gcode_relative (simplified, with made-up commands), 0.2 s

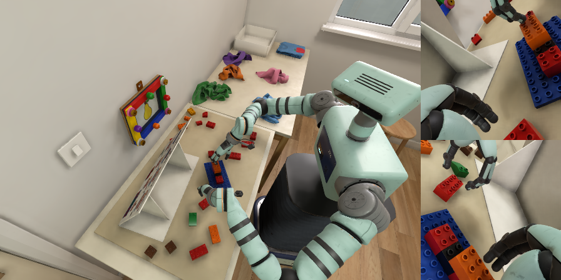R 515 -26 84, 0 -1 -100, 81 58 -1, 42, tips 12 12 104, 18 66 105, 3 67 105. L 552 159 60, 0 -1 -100, -73 68 0, 41, tips 13 -12 104, 17 -67 105, 3 -66 105. Base. Camera 539 528 868, 4 -65 -76, -99 -14 6

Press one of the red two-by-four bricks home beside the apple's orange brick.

T1 G91 G1 X-8.5 Y-12.1 Z-1.1 A0.0 B-0.1 C7.6 S42.4
